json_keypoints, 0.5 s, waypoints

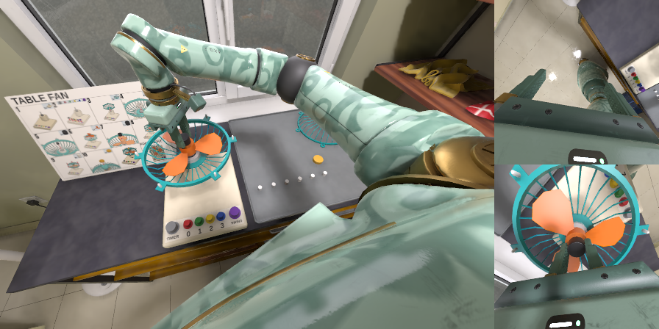R 496 -72 231, -1 1 -100, -70 72 1, 30. L 305 417 386, 0 -1 -100, 28 -96 0, 110. Base. Head -34 55. Camera 137 -40 556, 48 -32 -82, -55 -83 0
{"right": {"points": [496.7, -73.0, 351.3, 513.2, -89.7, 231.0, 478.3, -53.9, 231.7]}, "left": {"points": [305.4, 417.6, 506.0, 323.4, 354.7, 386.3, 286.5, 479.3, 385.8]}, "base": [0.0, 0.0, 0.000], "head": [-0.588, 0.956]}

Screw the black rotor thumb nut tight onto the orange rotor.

{"right": {"points": [496.1, -72.4, 351.2, 520.9, -92.2, 231.2, 471.1, -51.9, 231.3]}, "left": {"points": [305.6, 417.7, 505.9, 323.6, 354.7, 386.2, 286.7, 479.4, 385.7]}, "base": [-0.1, 0.0, 0.000]}
